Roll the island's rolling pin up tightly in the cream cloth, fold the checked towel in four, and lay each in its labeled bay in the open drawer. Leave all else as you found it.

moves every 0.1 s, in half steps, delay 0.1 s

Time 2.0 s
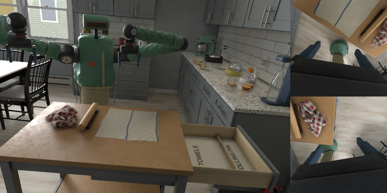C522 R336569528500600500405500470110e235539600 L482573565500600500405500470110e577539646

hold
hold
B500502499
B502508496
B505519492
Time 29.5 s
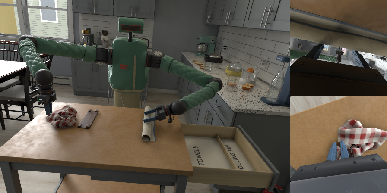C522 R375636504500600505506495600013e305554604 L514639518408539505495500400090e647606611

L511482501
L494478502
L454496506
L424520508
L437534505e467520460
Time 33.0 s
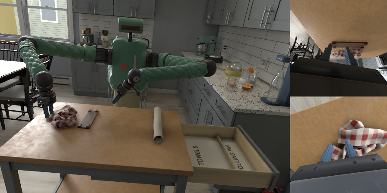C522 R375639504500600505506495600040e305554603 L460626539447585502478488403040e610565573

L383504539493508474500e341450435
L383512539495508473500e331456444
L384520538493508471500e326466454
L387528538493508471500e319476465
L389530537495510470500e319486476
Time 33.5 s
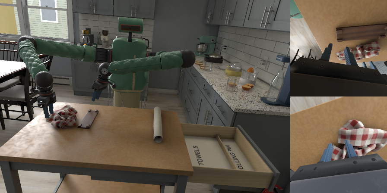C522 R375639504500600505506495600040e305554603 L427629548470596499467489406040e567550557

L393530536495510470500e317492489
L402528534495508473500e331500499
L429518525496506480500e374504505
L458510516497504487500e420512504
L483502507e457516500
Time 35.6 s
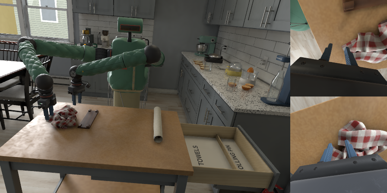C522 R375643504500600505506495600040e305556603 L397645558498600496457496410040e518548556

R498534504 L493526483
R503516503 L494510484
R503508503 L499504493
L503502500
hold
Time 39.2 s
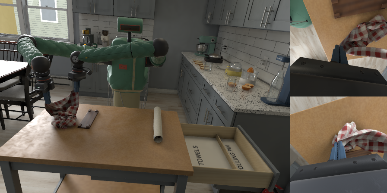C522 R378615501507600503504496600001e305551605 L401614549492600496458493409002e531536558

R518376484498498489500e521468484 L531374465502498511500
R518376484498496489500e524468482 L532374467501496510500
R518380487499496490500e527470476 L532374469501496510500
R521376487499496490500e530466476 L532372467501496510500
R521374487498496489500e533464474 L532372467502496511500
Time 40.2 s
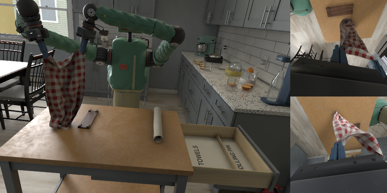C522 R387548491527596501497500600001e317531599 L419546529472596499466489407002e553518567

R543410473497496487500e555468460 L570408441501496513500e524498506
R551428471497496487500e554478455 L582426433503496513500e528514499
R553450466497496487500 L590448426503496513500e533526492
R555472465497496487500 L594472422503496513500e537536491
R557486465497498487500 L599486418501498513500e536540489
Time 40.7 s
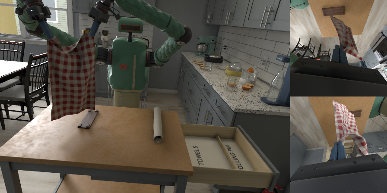C522 R399526482539592500493502600001e329522590 L438523512460592500470487405002e564517569

R559494464497498487500 L601494418502498511500e533542489
R562498464495496488500 L603498423502496511500
R560498466495496488500 L604500421502496511500
R562500467497496487500 L603502420502496511500
R559500467497496487500 L601502421502496511500e504534486
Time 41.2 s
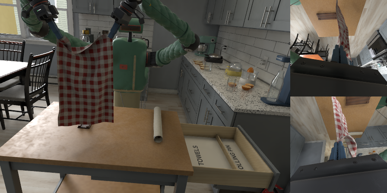C522 R414526471549587499490506599001e340523581 L466522488450587501474486404002e577527568

R557502465495498488500 L601500421502498511500e494526487
R560500466495498488500 L601500421502498511500
R559500467497496487500 L601502421502496511500
R557502468498496489500 L597502425501496510500
R553500469496498490500e564514457 L592500429501496510500
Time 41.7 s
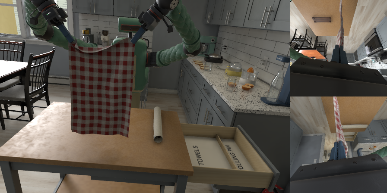C522 R430527461559581499488510599001e350526572 L493523465440580503478487403002e579533566

R540498478496498493500e553510466 L567500452501498507500
R526494490498498494500 L541498474500498503500
R510494499 L517496493
L505496503
hold
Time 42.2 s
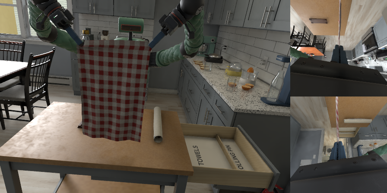C522 R439527455564577498487513598001e357527567 L509524452436577502481487403002e574534564

hold
hold
R503498503
hold
hold
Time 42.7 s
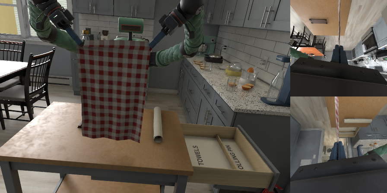C522 R439527455564576499487513598001e357528567 L509524452436577502481487403002e574534564

hold
hold
hold
hold
hold
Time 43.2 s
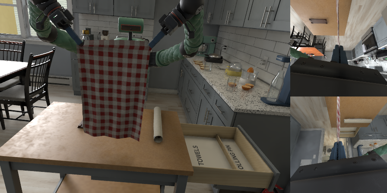C522 R439527455564577498487513598001e357528567 L509524452436577502481487403002e574534564

hold
hold
hold
hold
hold
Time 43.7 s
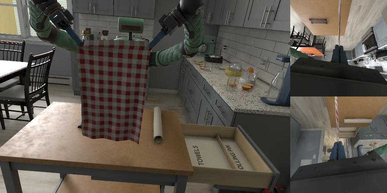C522 R439527455564577498487513598001e357528567 L509524452436577502481487403002e574534564

hold
hold
hold
hold
hold
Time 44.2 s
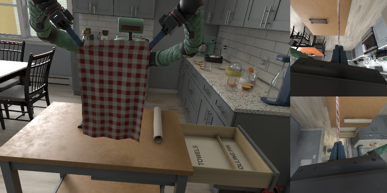C522 R439527455564577498487513598001e357528567 L509524452436577502481487403002e574534564

hold
hold
R502510514 L503510516
R503524527 L505526527
R505540541 L507540542e549540504
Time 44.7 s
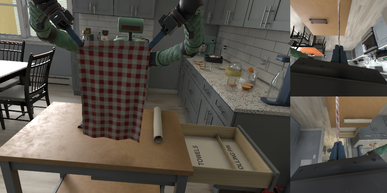C522 R439528456564577499487513598001e356528568 L509525453436577502481487403002e576535564

R505552554 L508552554501500501500e565546510
R503556564 L509558564e571552514
R504554571 L507556571e570552519
R505548575500500500500 L507550574e563548519
R503544582 L508546581e562544525
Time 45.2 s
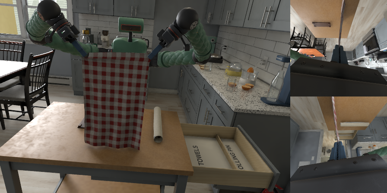C522 R440543470564577498487513598001e339534575 L509540468436577502481486403002e599546571

R502538584 L508540584e558540526
R503538585 L506540585e556536530
R505540587 L506542585e555536532
R503546588 L506546588e553540533
R503548588 L506548588e550536536
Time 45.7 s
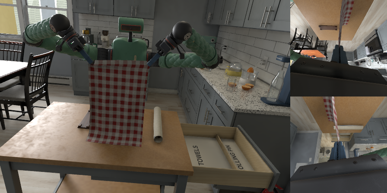C522 R441555492564577498488514598001e323540587 L510552490436577502481486403002e620555582

R504552590 L506552588e549536537
R504554590 L507556590e547536538
R503554588 L506556588e546534540
R502558587 L506558585e542536538
R503562585 L506562585e540536539
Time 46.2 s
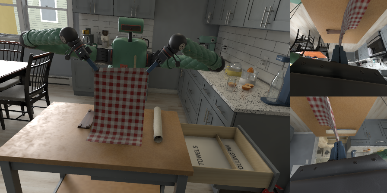C522 R442570516564577498488514598001e311547598 L511567513436577502481486403002e635563594

R503566582 L506566583e537536539
R502566581 L506568580e534534539
R502566581 L505568581e532532539
R504564580 L504564580
R502550565e486516518 L505552563
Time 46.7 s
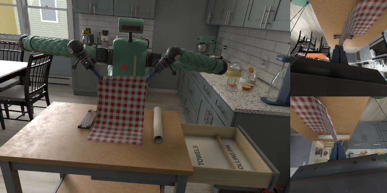C522 R443590540564577498487513598001e300556610 L512587537436577502481487403002e648572610

R502534544 L504536544
R500518524 L503520524
hold
hold
hold
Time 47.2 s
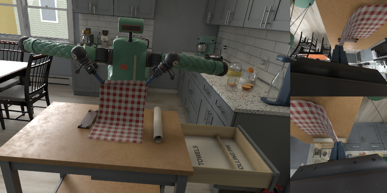C522 R443597547564577498487513598001e299557613 L512594545436577502481487403002e651575613

hold
hold
hold
hold
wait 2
R500498484 L503502482
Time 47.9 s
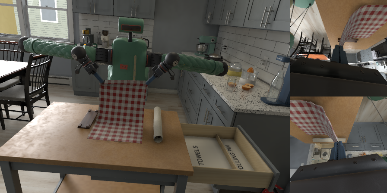C522 R443597547564577498487513598001e299557613 L512594545436577502481487403002e651575613

R498500464 L500506457
R498506440 L497514428
R496510423 L497520406e462512445
R497518418504500502500 L498528401503500497500
R497528418507500505500 L499536405506500495500
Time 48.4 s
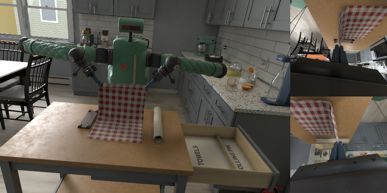C522 R442599535564577499487513598001e302557606 L512598530436577503480487403002e645577605

R496544420512500508500e547506435 L498548413512500492500e445514434
R498552425515498508500e554504431 L499556421516500491500e442514434
R498560425518498508500 L501562422516500488500e435520432
R498562425519498510500 L499564426516500488500e433518433
R498566425521498511500 L499566426519502488500
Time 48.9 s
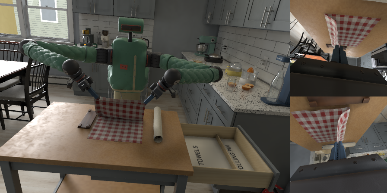C522 R441614510560580511485497599001e316559587 L511614503442580515479503402002e628581586

R498568425521500511500 L500566425519502488500
R497566428519500513500 L499564426519500488500
R499564432518498511500 L500564431518500490500
R498558443515498508500e572534436 L502558445513502491500
R499554453514500504500e566536445 L500554455512500495500
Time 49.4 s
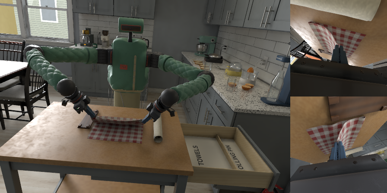C522 R441631492553581526485479597001e330565573 L510631484449581530479522405002e611586573

R498550462510500502500e558538454 L501548462509500498500
R498548467508500501500e553538461 L503548468509500498500
R499536474507500502500e549536465 L503536473
R500526482504500502500e541528471 L503526482504500499500
R502510493e533522477 L502512493
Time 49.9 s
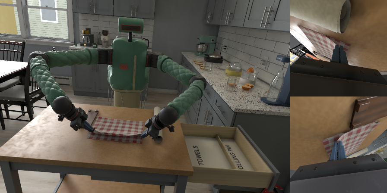C522 R440645481551579534485469594001e341572564 L510645473451579537479531407002e598592565

R500500500
hold
hold
hold
hold
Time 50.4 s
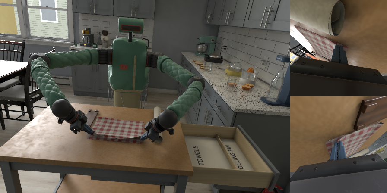C522 R441647479551578535485469594001e342573563 L510647472451578538479532408002e596593564

R498494507501500501518 L505494506500500500518
R496490511 L506490510
R496490511 L506490510
R499490508 L504490507
R494482500 L507480499
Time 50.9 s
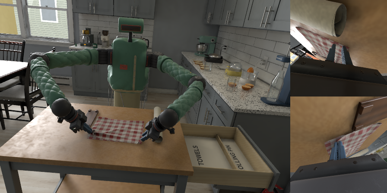C522 R440646480551579535485468594001e341573564 L510646473451578538479532408020e597593565

R494470490499498501500 L512464492497502500500e478488490
R511454479493492504500 L513452515485512495500e503470500
R537444475485486508500 L514448549471524488500e534458515
R573460480478478514500e584476456 L509464586461534483500e558462529
R603482489473474518500e602470450 L499484613459538480500e564470537
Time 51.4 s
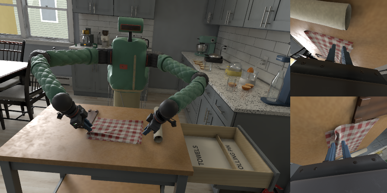C522 R442637476547582533480473594019e345568562 L513637477458585533471522407020e604584568

R621488489472472519500 L492490627457542479500e560466541
R614498490475472520500 L494504626462542478500e546476534
R613498489478472517500 L491508617466542477500e534480526
R614500490478474517500 L490512607469540474500e520482517
R614502490479474519500 L492510579477530480500e505486506
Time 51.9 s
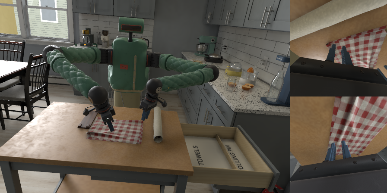C522 R472635473524594522459490591019e372557551 L512636509485599508439497421020e621575580

R614506493480470520500 L495506552485520486500
R607506491480470520500 L497498524495510494500
R593508493480472520500 L497500508
R568506496485478516500
R538502498491488508500 L497496503500500500500
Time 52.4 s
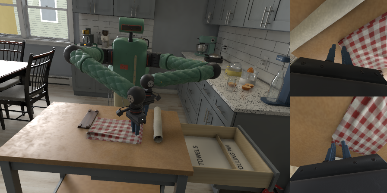C522 R503638469502600508437495577019e405554545 L511638521497600497426496433020e624571582

R514498501496494504500
hold
L497498503
hold
hold
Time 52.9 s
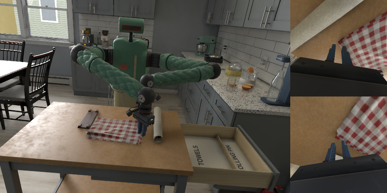C522 R508638469497600503432495574019e412553545 L511638522497600497426496433020e623571582

hold
R496498501 L496496501
R493498501
L496498501
hold
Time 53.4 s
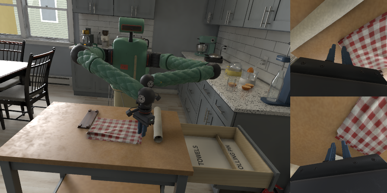C522 R508639469497600503432495574019e412554544 L511638521497600497426496433020e623571582

hold
hold
R493508498500500500530 L497506503500500500526
R488524495 L499520501
R488540495 L499536499
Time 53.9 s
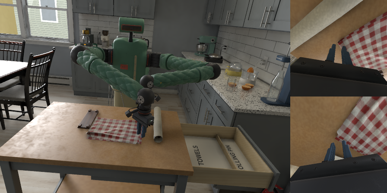C522 R507640468497600504432495574034e412554544 L510640522496600497426495433023e623572582

R490548498 L500546497
R494538500e520534496 L499540499
R497522503 L499526501e489516491
R498508504 L497512503
R497504503 L497504503
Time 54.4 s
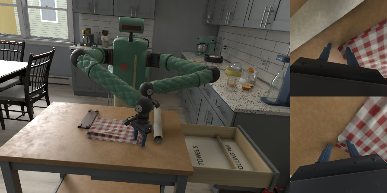C522 R506650467497600504432495574049e412559543 L511650521496600497426496433046e623577581

hold
L499500501
hold
hold
R487502512500500500460 L488500492500500500460
R477502523500500500460 L480500483500500500460
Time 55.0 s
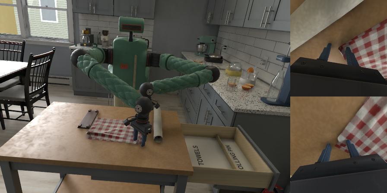C522 R506651468497600503432495574050e412559543 L510651521496600497426495433046e623577581

R476502524500500500460 L477502483499500499460
R480502520500502500490 L481502487499500499471
R489502512500500500495 L490502495
R497500505500498500493 L497498500
R497490503503494497490 L499490501499504499500
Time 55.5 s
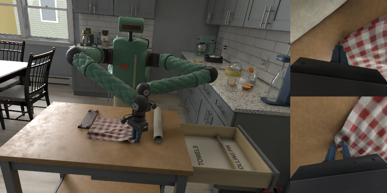C522 R501650472497600503432495573009e406557544 L506650517497600496426495433002e618577578

R494480502507486496495 L496480501496510498500
R489464502510478494500 L490464504492516497500
R487450503513470491500 L488450505489520496500
R483442502516468488500 L486442502488522495500e490468495
R479440500516470488500 L483440499488526495500
